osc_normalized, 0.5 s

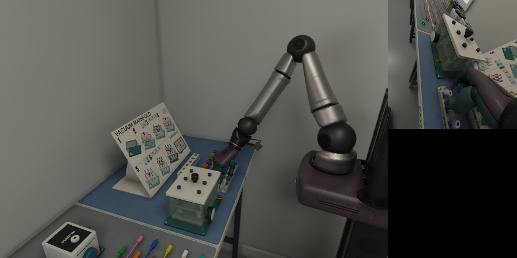R 426 85 47, 0 0 -100, 55 83 0, 17, tips 15 24 124, 15 70 126, 7 44 74, -10 41 66, -21 39 60. Base. Camera 112 912 643, 44 -81 -39, -88 -48 -1

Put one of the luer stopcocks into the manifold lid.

[0.002, -0.001, -0.004, 0.000, 0.000, 0.000, 0.92, 0.002, 0.050, 0.000, 0.007, -0.078, -0.005, 0.000, 0.000, 0.000, 0.000, 0.000, 0.000, 0.000, 0.000, 0.000, 0.000, 0.000, 0.000]
